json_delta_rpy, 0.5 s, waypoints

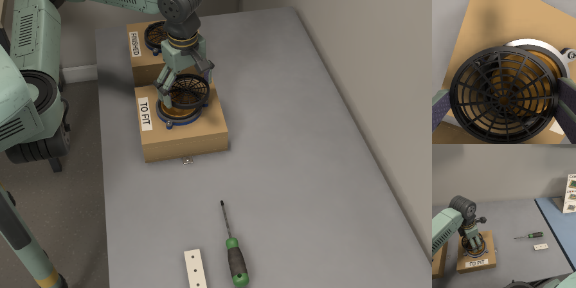R 572 -23 113, 1 0 -100, -100 6 -1, 108. Base. Camera 124 -688 873, 40 50 -77, 78 -63 0

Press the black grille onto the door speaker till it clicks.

{"arm": {"position": {"x": -26.6, "y": -4.3, "z": -4.0}, "rotation": {"roll": -0.2, "pitch": 0.7, "yaw": 0.1}, "grip": 0.82}, "base": {"forward": -0.3, "left": 0.4, "turn_left": 0.0}}
